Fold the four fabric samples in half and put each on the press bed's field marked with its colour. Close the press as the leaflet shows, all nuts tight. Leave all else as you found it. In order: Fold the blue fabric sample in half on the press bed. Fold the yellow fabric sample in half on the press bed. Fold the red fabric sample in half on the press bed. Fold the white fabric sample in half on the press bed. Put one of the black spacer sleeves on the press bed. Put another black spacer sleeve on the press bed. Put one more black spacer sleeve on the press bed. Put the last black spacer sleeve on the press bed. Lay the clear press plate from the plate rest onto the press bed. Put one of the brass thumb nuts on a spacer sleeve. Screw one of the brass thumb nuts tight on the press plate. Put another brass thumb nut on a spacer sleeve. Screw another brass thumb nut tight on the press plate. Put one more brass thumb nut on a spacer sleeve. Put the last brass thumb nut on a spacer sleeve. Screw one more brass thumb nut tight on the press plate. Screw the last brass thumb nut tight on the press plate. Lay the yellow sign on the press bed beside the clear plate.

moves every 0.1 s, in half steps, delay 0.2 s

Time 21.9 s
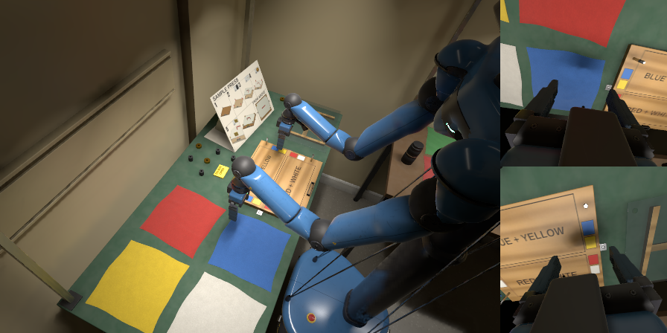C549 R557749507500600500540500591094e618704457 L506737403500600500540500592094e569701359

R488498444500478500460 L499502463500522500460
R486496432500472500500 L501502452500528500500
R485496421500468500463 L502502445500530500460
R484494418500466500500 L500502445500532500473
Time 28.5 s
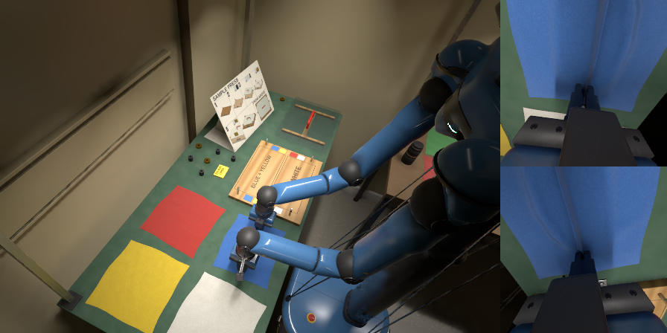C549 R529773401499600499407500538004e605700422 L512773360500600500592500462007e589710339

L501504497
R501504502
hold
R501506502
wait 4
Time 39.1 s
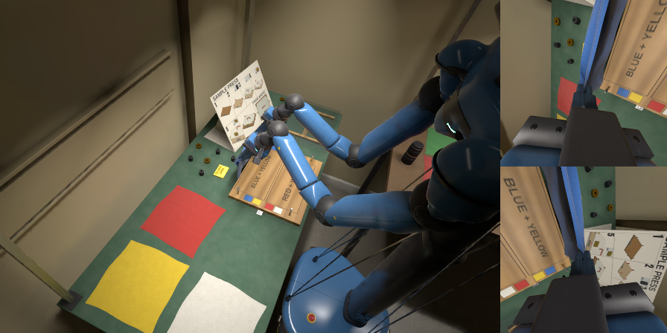C549 R524727499452585521422447534003e617705451 L505727458452585521578552466003e574694381

R486530523 L487532521
R491520515 L490522513
R497510508 L493510505
R499502503
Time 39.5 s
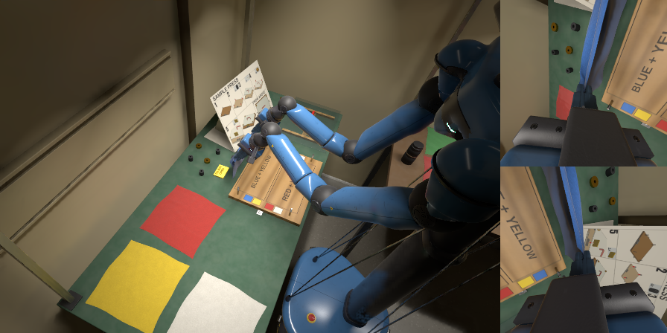C549 R520735506452585522422447534003e615704453 L502735465452585521578553466003e572690385

hold
hold
L499502498
hold
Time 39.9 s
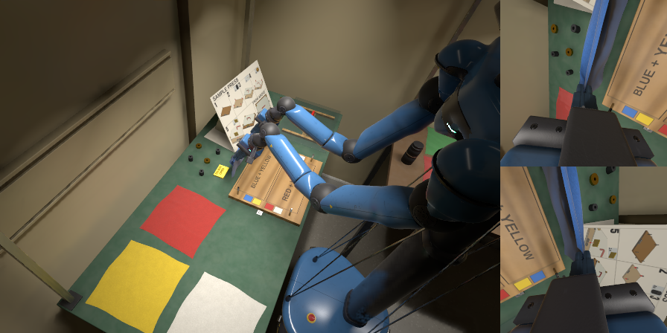C549 R520736507452585522422447534003e615703454 L501736466452585521578553466003e572690385

hold
hold
L500500496
hold
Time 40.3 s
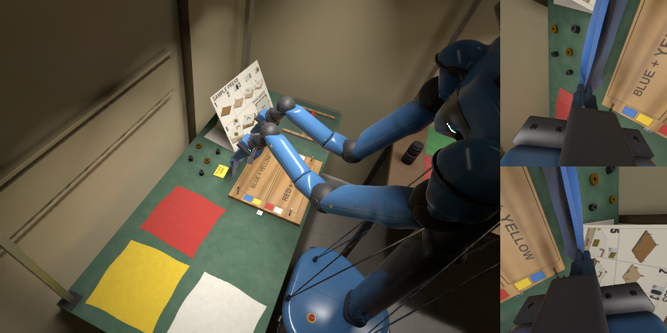C549 R520736507452585522422447534003e615703454 L501736466452585521578553466003e572690386

hold
hold
hold
hold
hold
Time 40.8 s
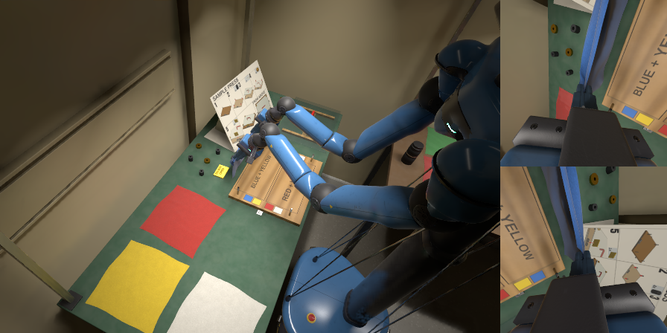C549 R520736507452585522422447534003e615703454 L501736466452585521578553466003e572690385

R499506498 L500506496
R498512496 L500514496
R502520495 L502522495
R504524494500498500500 L507526495
R508528492 L514528492
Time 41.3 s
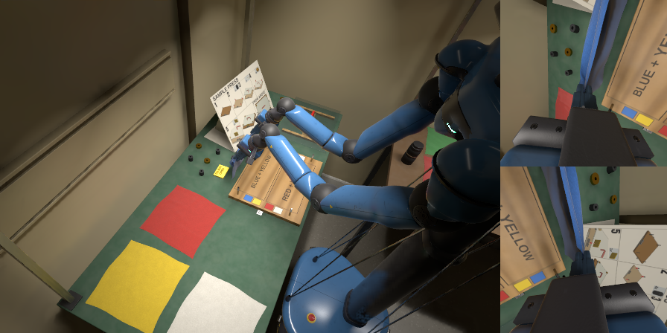C549 R520738507452585522423447534003e615704453 L501738466452585521578553466003e572690385

R513526490 L518526490
R520520487 L521520489
R525516487 L527516486
R527514486 L529514485
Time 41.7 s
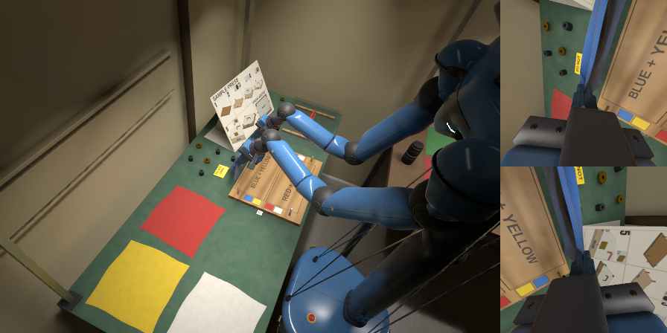C549 R522744505451585521422447534003e619705451 L504744464452585521578553466003e575693383

R529512487 L529514487
R528514490 L527514488
R526516489 L526516489
R526518489 L524518490501500502500
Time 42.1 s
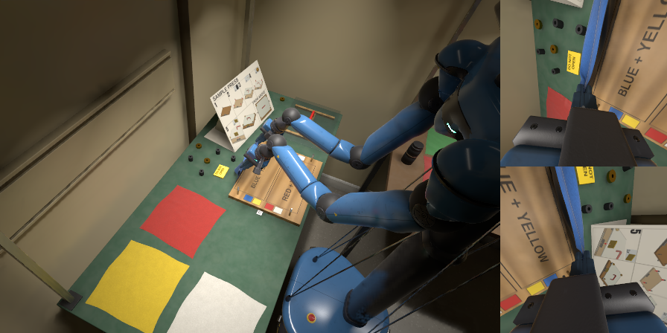C549 R528747502451585521422447534003e625708448 L511747461452585521578553466003e579697379

R524520490501500502500 L524520490
R526522489 L526522489
R525520491 L524520490
R524520490 L524520490501500502500
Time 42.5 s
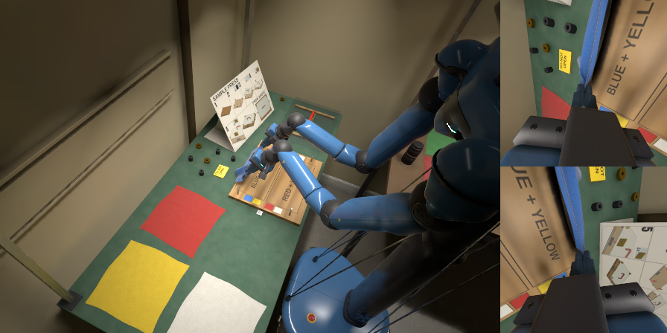C549 R534751500451584521423446533003e630710444 L516752459451584521577554466003e583700375

R524522490501500502500 L524522490
R522522490 L523522488
R524520490 L521520489
R524520490 L524520490501500502500
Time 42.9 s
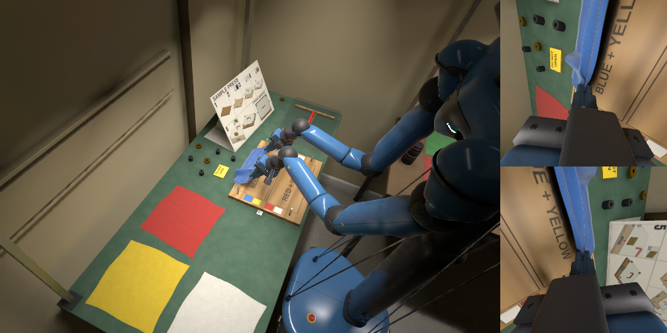C549 R539756498450584522423446533003e636711441 L521756457450584522577554466003e586702372

R524522490501500502500 L524520490
R525520491 L524520490
R525520491 L524520490501498502500
R520516491 L522518490
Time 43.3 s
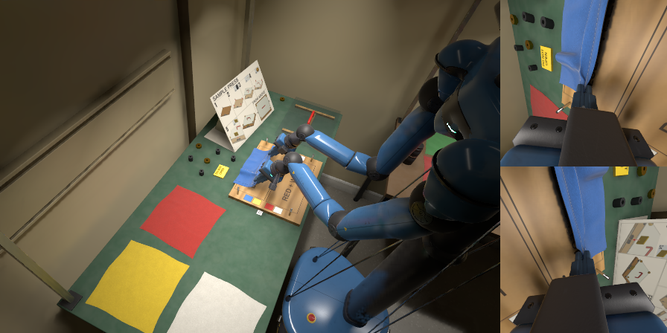C549 R544761495449583522423445533003e641711438 L526761454450584522577555467003e589704368

R518514492503500501500 L518514490
R513510494 L512512493
R511508495 L509508496
hold
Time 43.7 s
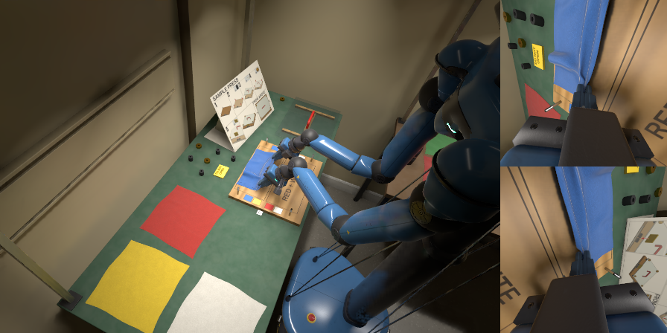C549 R549765493449583522424444532003e645712435 L531765452449583522576556467003e591705366

hold
hold
R504500500 L504500498
R510502498498502501500 L509500496500502500500
R512502497 L510500493
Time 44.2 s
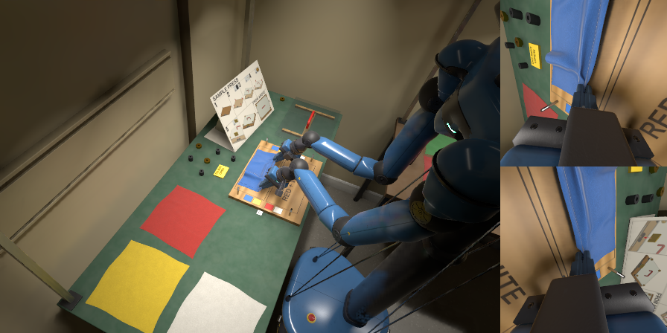C549 R550765493449583523424444532003e646712435 L532766452449583522576556467003e591706365

R509500496 L510500493
R505500498
hold
hold
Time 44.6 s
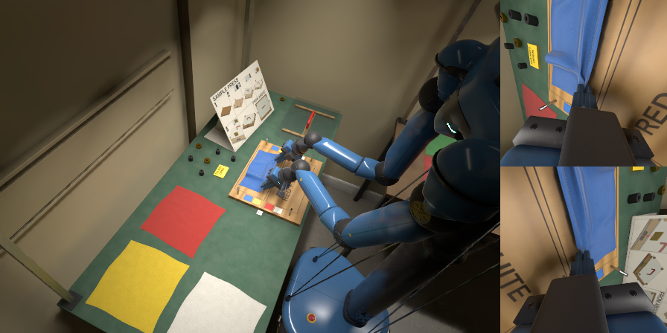C549 R552766492449583522424444534003e647712434 L534766451449583523576556467003e592706364

R501496502502500499529 L498496501499500503529
R501494502 L498494501
R502492499 L500494500
R502492499 L502492499
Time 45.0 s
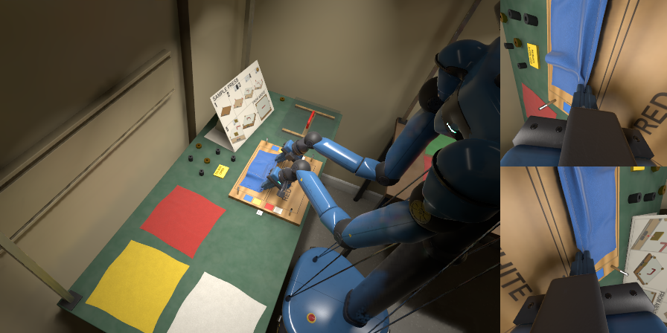C549 R552765493449583523424444533004e647712434 L534765451448583523575556466003e592706364

R504494498 L504492498
R505496498 L504494498
R507494497 L507494497
R509492496 L511494495
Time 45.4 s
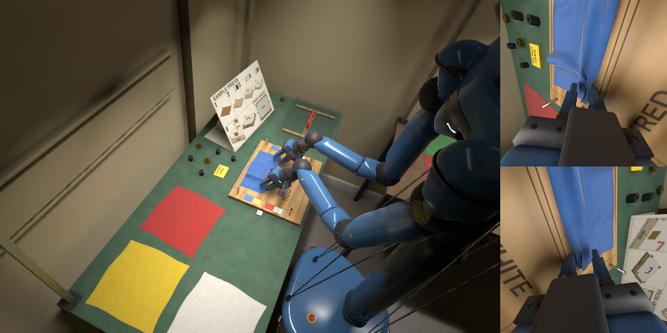C549 R553764492449583523424444533032e648712433 L534764451448583522575556466032e593706363

R514488492 L515488494
R518482490 L518482492
R520474491 L520474491
R522466490499500498500 L522466490499498498500
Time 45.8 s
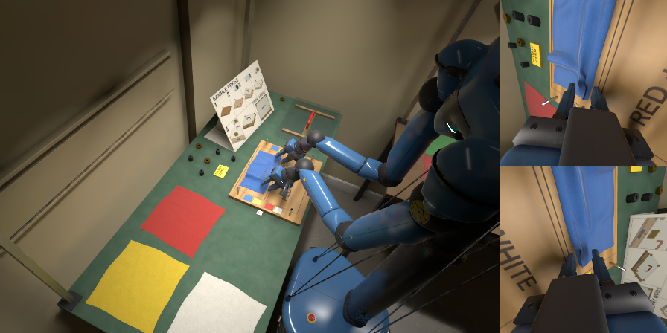C549 R555762491449583523424444533032e651711431 L537762450448583522575556466032e594707361

R522454490497500493500 L522456490497498493500
R520446491494500485500 L521446493494500485500
R515444495492500482500 L515442495492500482500
R510446498491500480500 L511446495491500480500
